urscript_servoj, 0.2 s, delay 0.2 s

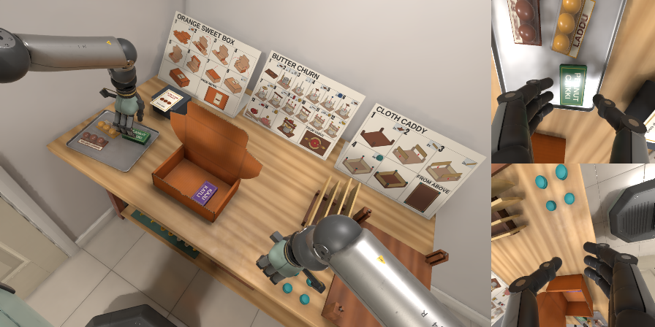R joints 111 56 -117 126 -66 -4 -10, 474 -237 170, 19 10 -98, -96 23 -16, 34, tips 0 -27 145, 23 25 147, 0 25 146, -23 25 146. L joints 93 34 -126 50 -64 24 -57, 651 420 70, 0 -1 -100, 98 22 -1, 62, tips 0 41 145, 23 -39 147, 0 -39 146, -23 -39 147. Torso joints 764. Base. Camera 193 -161 828, 59 17 -79, 49 -85 19
servoj([1.9374, 0.9772, -2.0454, 2.1919, -1.1489, -0.0674, -0.1707]) # right
rq_move(187) # right
set_thumb([0.000, -0.027, 0.145]) # right
set_index([0.023, 0.025, 0.147]) # right
set_middle([0.000, 0.025, 0.146]) # right
set_ring([-0.023, 0.025, 0.146]) # right
servoj([1.6277, 0.5946, -2.2018, 0.8744, -1.1139, 0.4159, -0.9908]) # left
rq_move(130) # left
set_thumb([0.000, 0.041, 0.145]) # left
set_index([0.023, -0.039, 0.147]) # left
set_middle([0.000, -0.039, 0.146]) # left
set_ring([-0.023, -0.039, 0.147]) # left
set_torso([0.764])
set_base([0.000, 0.000, 0.0000])

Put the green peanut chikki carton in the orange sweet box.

servoj([1.9332, 0.9765, -2.0477, 2.1917, -1.1455, -0.0724, -0.1714]) # right
set_middle([0.000, 0.024, 0.146]) # right
set_ring([-0.023, 0.024, 0.147]) # right
servoj([1.5306, 0.5580, -2.2003, 0.7883, -1.0435, 0.4176, -0.9986]) # left
rq_move(128) # left
set_thumb([0.000, 0.042, 0.145]) # left
set_middle([0.000, -0.039, 0.147]) # left
set_ring([-0.023, -0.040, 0.147]) # left
set_torso([0.766])
set_base([0.000, 0.000, -0.0001])
